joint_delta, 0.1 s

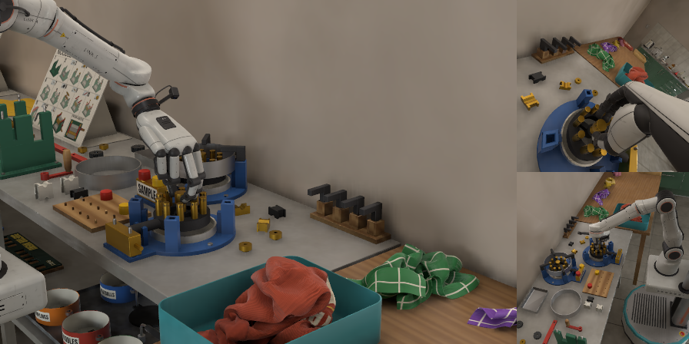R joints -10 14 111 -65 81 95, 561 -53 906, 0 -3 -100, 3 -100 3, 33, tips 21 39 176, 34 94 178, 9 94 178, -14 58 91, -30 55 83. Torso joints 437. Base. Camera -455 -1437 1513, 64 70 -31, 74 -68 -1

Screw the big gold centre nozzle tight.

R515411614486291427500t500500500i500500500m500500500r500500502l500500502 B500500500
